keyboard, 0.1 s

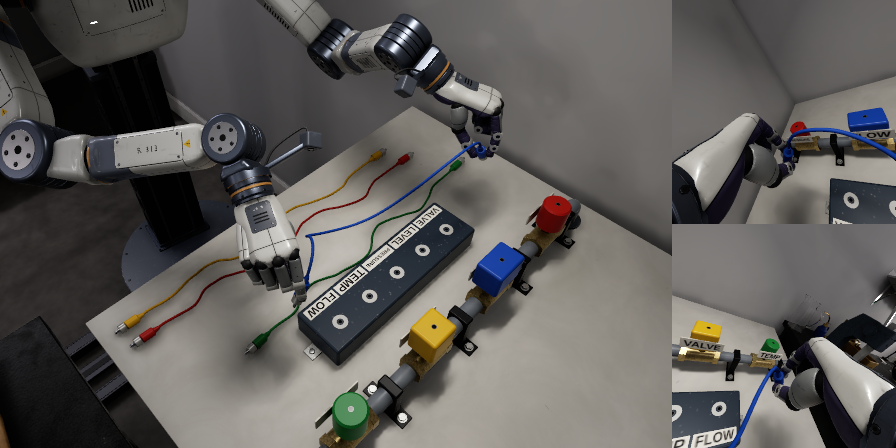R -54 619 403, 24 93 -29, 24 -34 -91, 2, tips 16 35 124, 17 59 125, 6 45 63, -10 43 56, -22 42 51. L 249 598 669, 26 94 -22, -92 31 23, 3, tips 15 -33 124, 16 -59 125, 7 -45 63, -10 -43 55, -22 -42 50. Base. Camera 807, 0 76 64, 100 0 0

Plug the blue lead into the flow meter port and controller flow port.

R> d4 r1 w2 i1 e1 l3 x2 L> d5 r3 s13 k3 q1 j2 x3
